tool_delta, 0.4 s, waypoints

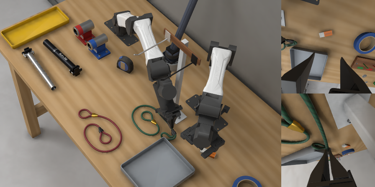R 173 1548 1050, 34 75 -57, 91 -10 41, 6. L 300 1458 917, 1 100 -4, 64 -4 -76, 75. Camera 1597, 3 79 62, 100 -3 0

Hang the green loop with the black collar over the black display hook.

R470453434513487505494
